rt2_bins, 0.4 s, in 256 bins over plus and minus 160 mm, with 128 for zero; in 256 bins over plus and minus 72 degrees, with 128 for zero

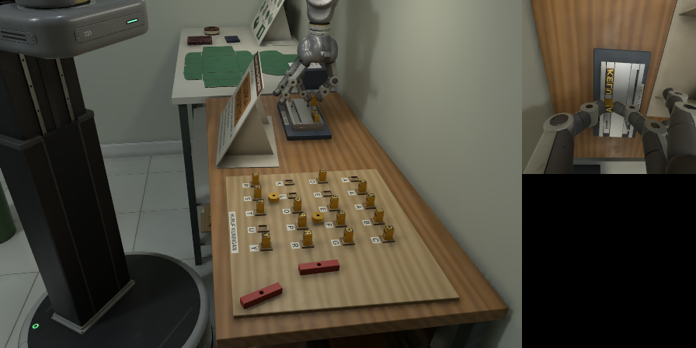R 450 498 921, -1 0 -100, -85 -53 1, 9, tips 0 -17 175, 30 99 175, 0 15 178, -30 107 171. Base. Camera 842 -622 1372, -38 76 -53, 89 45 0

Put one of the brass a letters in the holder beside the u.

0 129 127 109 125 131 128 255 128 128 128 128 128 128 128 128 128 128 128 128 128 128 128
